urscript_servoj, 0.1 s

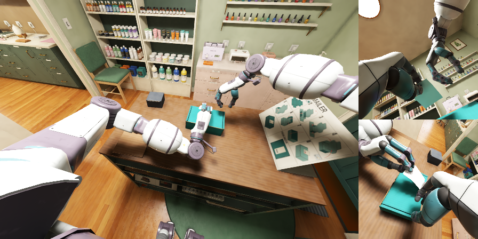R joints 95 39 -94 83 108 -65 -42, 712 -118 175, -9 -17 -98, 12 98 -18, 30, tips 22 33 153, 30 83 155, 6 84 155. L joints 72 31 -111 113 -57 -100 107, 636 -6 177, 97 -1 -25, -25 0 -97, 0, tips 22 -51 152, 29 -69 154, 6 -67 153. Torso joints 562. Base. Head 14 49. Camera 113 19 660, 64 16 -75, 25 -97 0
servoj([1.6521, 0.6724, -1.6437, 1.4557, 1.8934, -1.1363, -0.7328]) # right
rq_move(190) # right
set_thumb([0.022, 0.033, 0.153]) # right
set_index([0.030, 0.083, 0.155]) # right
set_middle([0.006, 0.084, 0.155]) # right
servoj([1.2485, 0.5352, -1.9288, 1.9686, -1.0004, -1.7382, 1.8718]) # left
rq_move(255) # left
set_thumb([0.022, -0.051, 0.152]) # left
set_index([0.029, -0.069, 0.154]) # left
set_middle([0.006, -0.067, 0.153]) # left
set_torso([0.562])
set_base([0.000, 0.000, 0.0000])
set_head([0.2505, 0.8483])

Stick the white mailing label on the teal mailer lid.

set_thumb([0.021, 0.033, 0.153]) # right
servoj([1.2435, 0.4694, -1.9112, 1.8982, -0.9755, -1.7235, 1.8760]) # left
set_thumb([0.022, -0.056, 0.150]) # left
set_index([0.030, -0.066, 0.153]) # left
set_middle([0.006, -0.066, 0.153]) # left
set_base([0.000, 0.000, -0.0002])
set_head([0.2485, 0.8464])
